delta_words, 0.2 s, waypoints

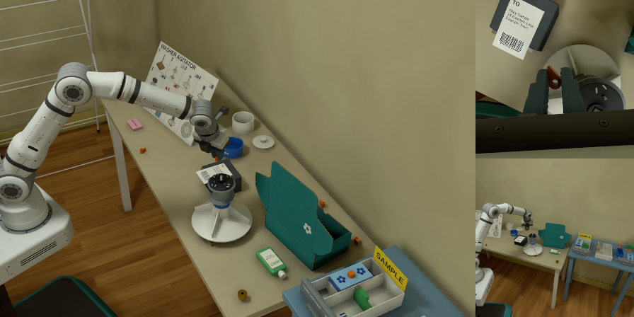R -56 1152 1458, 19 94 30, 84 0 -54, 13. Base. Camera 1409, 1 62 78, 100 -1 0

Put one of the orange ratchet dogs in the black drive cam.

R right 27 up 16 near 45 tipaway 0 close 6 B500500500
